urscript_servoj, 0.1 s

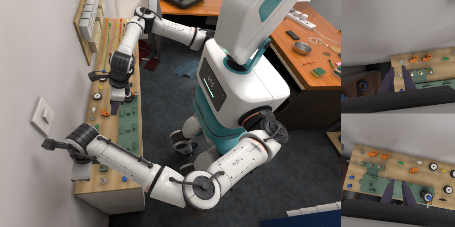R joints 102 24 -92 94 -92 89 -105, 517 -80 974, 23 -2 -97, -8 -100 0, 26. L joints 99 25 -95 67 89 -79 35, 641 161 954, 26 -3 -96, -13 -99 0, 26. Torso joints 326. Base. Camera 460 404 1617, -23 -53 -82, -96 26 10
servoj([1.7830, 0.4167, -1.6083, 1.6364, -1.6030, 1.5476, -1.8404]) # right
rq_move(204) # right
servoj([1.7217, 0.4355, -1.6619, 1.1650, 1.5556, -1.3791, 0.6075]) # left
rq_move(203) # left
set_torso([0.326])
set_base([0.000, 0.000, 0.0000])

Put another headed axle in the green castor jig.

servoj([1.7417, 0.4456, -1.6477, 1.5661, -1.7000, 1.4756, -1.9135]) # right
servoj([1.6562, 0.3323, -1.6631, 1.0090, 1.5307, -1.3285, 0.5598]) # left
set_base([0.000, 0.000, 0.0003])
